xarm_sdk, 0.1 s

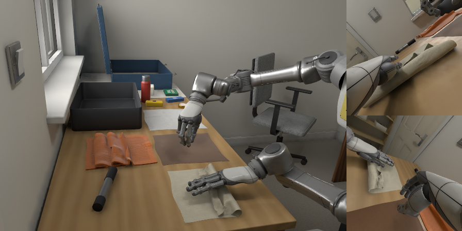R 676 -207 83, 6 6 -100, 71 70 9, 26, tips 15 29 134, 26 71 135, 7 72 135, -11 43 71. L 644 11 -21, 36 -2 -93, -93 4 -36, 40, tips 30 -104 102, 29 -155 105, 5 -166 110, -19 -157 105. Base. Camera 990 695 551, -24 -90 -36, -97 24 5
right.set_servo_cartesian([676.5, -207.4, 83.3, 175.1, 0.1, 134.3])
right.set_gripper_position(216)
right.move_thumb(15.0, 29.1, 134.3)
right.move_index(25.6, 71.3, 135.1)
right.move_middle(6.9, 71.8, 135.4)
right.move_ring(-10.7, 43.2, 71.5)
left.set_servo_cartesian([644.0, 11.4, -21.2, -159.1, -0.1, -92.7])
left.set_gripper_position(330)
left.move_thumb(30.2, -103.9, 102.0)
left.move_index(28.8, -155.2, 104.9)
left.move_middle(5.1, -165.7, 110.1)
left.move_ring(-19.4, -156.7, 105.1)
base.move(0.0, 0.0, 0.0)

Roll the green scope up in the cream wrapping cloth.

right.set_servo_cartesian([676.6, -207.7, 83.2, 175.1, 0.1, 134.3])
right.set_gripper_position(215)
right.move_thumb(15.2, 29.2, 134.3)
right.move_index(25.6, 71.3, 134.8)
right.move_middle(6.9, 71.6, 135.3)
right.move_ring(-10.8, 43.2, 71.6)
left.set_servo_cartesian([638.1, 11.9, -22.2, -159.1, -0.1, -92.7])
left.set_gripper_position(336)
left.move_thumb(29.6, -103.3, 103.1)
left.move_middle(5.2, -165.8, 110.0)
left.move_ring(-19.6, -156.1, 105.6)
base.move(0.1, -0.1, 0.0)
